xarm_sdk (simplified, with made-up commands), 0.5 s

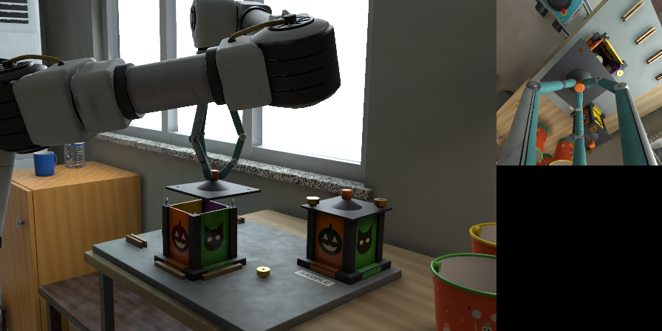R 409 -198 1026, 0 -1 -100, 96 27 0, 15, tips 0 -13 198, 12 7 199, -13 8 199. Base. Camera -243 -947 1224, 70 70 -18, 71 -71 1
arm.set_servo_cartesian([408.7, -198.3, 1026.0, -180.0, 0.3, 105.5])
arm.set_gripper_position(72)
arm.move_thumb(0.0, -13.4, 197.8)
arm.move_index(11.5, 6.8, 198.9)
arm.move_middle(-12.6, 7.6, 198.8)
base.move(0.0, 0.0, 0.0)

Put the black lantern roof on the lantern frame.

arm.set_servo_cartesian([417.2, -161.1, 1013.5, -180.2, 0.0, 105.5])
arm.set_gripper_position(122)
arm.move_thumb(0.0, 9.7, 188.8)
arm.move_index(-20.6, -12.0, 181.6)
arm.move_middle(20.4, -11.4, 180.8)
base.move(0.1, -0.1, 0.0)
